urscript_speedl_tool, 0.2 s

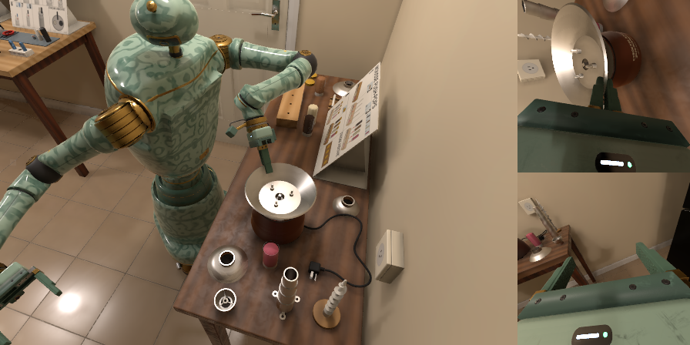R -507 688 192, 84 17 -52, -53 3 -85, 110. L 29 629 580, 26 72 -64, -26 69 67, 4. Base. Camera 792, 0 74 67, 100 0 0

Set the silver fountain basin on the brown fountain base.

speedl(in_tool([0.000, 0.000, 0.000, 0.00, 0.00, 0.00]), a=5) # right
rq_move(0) # right
speedl(in_tool([0.000, 0.016, 0.020, 0.00, 0.00, 0.00]), a=5) # left
rq_move(255) # left
set_base([0.000, 0.000, 0.00])
